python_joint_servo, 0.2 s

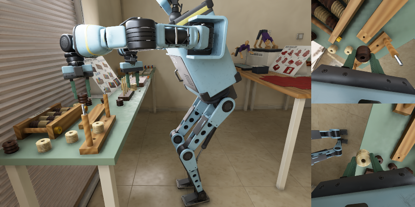R joints 114 -3 -88 95 87 -93 -10, 385 100 913, 0 -1 -100, 95 30 0, 40. L joints 120 36 -95 73 -94 97 -35, 602 301 927, -6 20 -98, -95 -30 -1, 40. Torso joints 399. Base. Camera 407 1037 1109, -14 -94 -32, -99 16 -5
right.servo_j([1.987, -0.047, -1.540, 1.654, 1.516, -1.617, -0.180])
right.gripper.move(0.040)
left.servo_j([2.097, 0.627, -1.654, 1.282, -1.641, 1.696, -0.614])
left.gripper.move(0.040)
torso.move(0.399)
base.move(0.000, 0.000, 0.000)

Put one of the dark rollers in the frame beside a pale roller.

right.servo_j([1.987, -0.048, -1.540, 1.654, 1.516, -1.617, -0.179])
right.gripper.move(0.029)
left.servo_j([2.097, 0.629, -1.653, 1.284, -1.641, 1.695, -0.613])
left.gripper.move(0.029)
base.move(0.001, 0.021, -0.024)
